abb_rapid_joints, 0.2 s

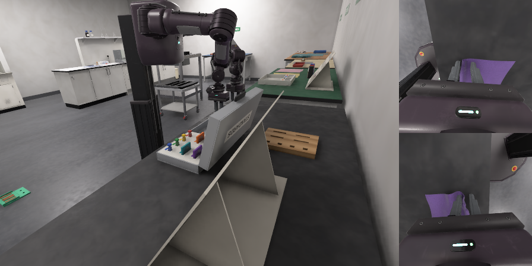R joints 85 14 -120 107 -61 -13 116, 337 -31 16, 0 0 -100, -90 43 -1, 17. L joints 90 35 -125 100 -56 -6 38, 433 173 17, 0 0 -100, 91 -43 0, 24. Torso joints 792. Base. Camera 397 -1107 388, -15 90 -42, 99 14 -5
T_ROB_R: MoveAbsJ [85.3,13.8,-120.1,106.7,-61.3,-13.5,116.2], vmax, fine, tool0;
T_ROB_R: g_MoveTo 17.2;
T_ROB_L: MoveAbsJ [90.3,35.1,-124.6,100.2,-56.0,-5.7,38.1], vmax, fine, tool0;
T_ROB_L: g_MoveTo 24.1;
Set_torso [792.0];
Set_base [0.0,0.0,0.0];

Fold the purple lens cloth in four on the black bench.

T_ROB_R: MoveAbsJ [85.3,13.8,-120.0,106.7,-61.3,-13.4,116.3], vmax, fine, tool0;
T_ROB_R: g_MoveTo 24.5;
Set_base [0.0,-0.2,0.0];
